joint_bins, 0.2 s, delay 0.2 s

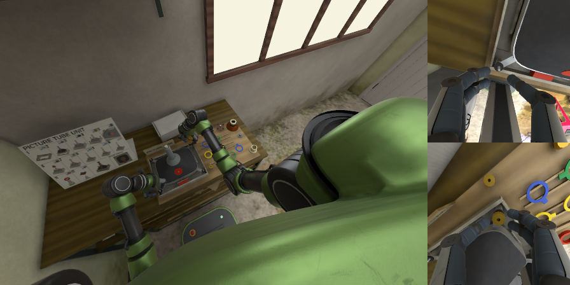R joints -7 15 95 31 -84 131, 581 -99 895, 0 0 -100, -49 -87 0, 30, tips 0 -24 145, 12 23 147, -12 23 146. L joints -1 -13 129 40 -103 116, 371 148 910, -1 0 -100, 19 -98 0, 29, tips 0 23 146, 12 -22 146, -12 -22 146. Torso joints 649. Base. Camera 95 -30 1640, 47 -23 -85, -43 -90 0

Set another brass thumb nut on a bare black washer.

144 129 123 127 133 128 60 128 128 128 128 128 128 128 128 128 128 128 128 128 128 128 58 128 128 128 128 128 128 128 128 128 128 128 128 128
